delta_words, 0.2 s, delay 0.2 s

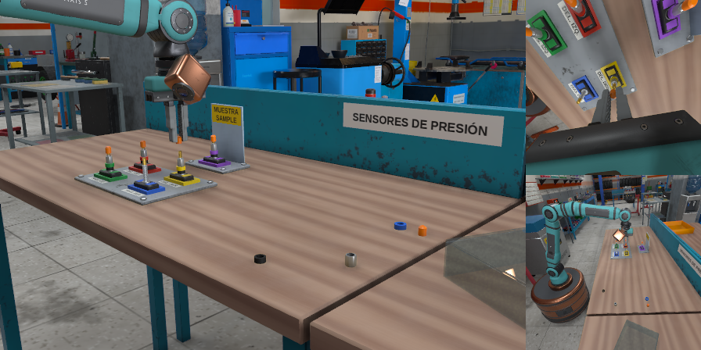R -177 192 1086, 0 100 -1, 85 0 53, 11. Camera 296, -1 25 97, 100 2 0

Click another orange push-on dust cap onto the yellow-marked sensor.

R right 1 down 5 away 2 tipaway 0 close 11
